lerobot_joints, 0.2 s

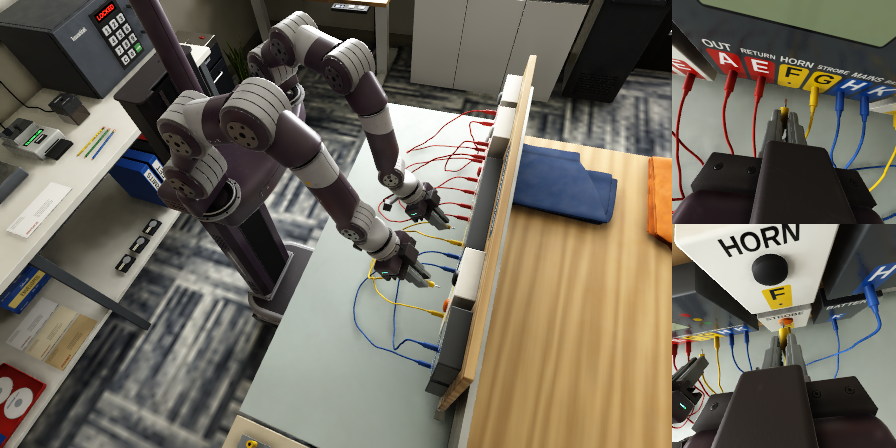R joints 1 25 32 97 -2 -14 1, 573 -195 240, 64 0 -77, 0 -100 0, 11. L joints -22 49 31 82 36 -24 -16, 578 38 123, 65 0 -76, 0 -100 1, 11. Torso joints 869. Base. Camera 611 -561 1031, -29 47 -84, 92 36 -12
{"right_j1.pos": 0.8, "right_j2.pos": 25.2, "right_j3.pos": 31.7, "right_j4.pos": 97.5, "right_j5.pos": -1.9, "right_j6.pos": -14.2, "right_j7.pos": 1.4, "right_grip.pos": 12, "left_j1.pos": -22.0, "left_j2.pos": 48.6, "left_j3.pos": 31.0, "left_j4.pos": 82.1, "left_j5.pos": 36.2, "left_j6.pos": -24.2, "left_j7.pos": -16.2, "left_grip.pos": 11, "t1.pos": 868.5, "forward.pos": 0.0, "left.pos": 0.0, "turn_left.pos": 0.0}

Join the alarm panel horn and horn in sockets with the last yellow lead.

{"right_j1.pos": 0.9, "right_j2.pos": 26.8, "right_j3.pos": 31.2, "right_j4.pos": 95.6, "right_j5.pos": -3.3, "right_j6.pos": -13.9, "right_j7.pos": 2.5, "right_grip.pos": 0, "left_j1.pos": -21.6, "left_j2.pos": 50.3, "left_j3.pos": 29.5, "left_j4.pos": 80.6, "left_j5.pos": 37.4, "left_j6.pos": -23.0, "left_j7.pos": -18.0, "left_grip.pos": 0, "t1.pos": 868.5, "forward.pos": -0.1, "left.pos": 0.0, "turn_left.pos": 0.0}
